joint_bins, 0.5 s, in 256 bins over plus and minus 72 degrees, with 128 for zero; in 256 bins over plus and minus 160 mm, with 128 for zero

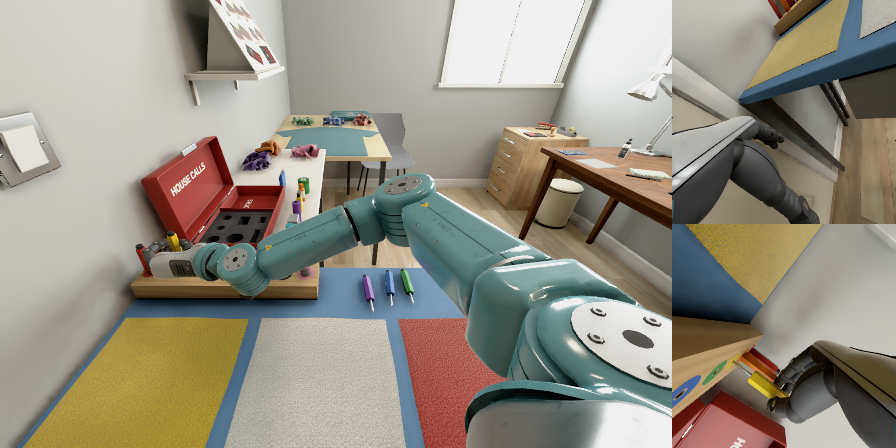R joints 94 46 -104 98 -24 -39 28, 708 -208 970, 93 -34 -12, 35 94 1, 14, tips 15 30 125, 21 59 126, 4 60 125. L joints -3 5 -36 144 -24 -99 25, 332 106 794, -3 0 -100, -100 0 3, 96, tips 15 12 123, 21 -106 124, 4 -106 125. Torso joints 237. Base. Head -50 32. Camera 155 -69 1313, 55 -65 -53, -77 -64 0

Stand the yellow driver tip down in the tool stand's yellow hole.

127 128 128 127 126 128 129 1 128 128 128 128 128 128 128 128 128 128 128 128 128 128 128 128 255 128 128 128 128 128 128 128 128 128 128 128 128 128 128 128
